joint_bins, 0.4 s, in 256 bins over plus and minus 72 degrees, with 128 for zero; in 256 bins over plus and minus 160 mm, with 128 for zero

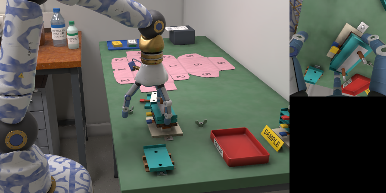R joints -15 8 7 111 -1 61 23, 415 141 904, -1 0 -100, 100 0 -1, 123, tips 0 -77 147, 57 31 147, -58 31 148. Torso joints 392. Base. Camera 253 -830 1362, 13 91 -38, 99 -15 -2

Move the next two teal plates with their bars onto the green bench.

128 129 128 127 128 129 128 191 128 128 128 124 126 128 132 128 128 128 128 128 128
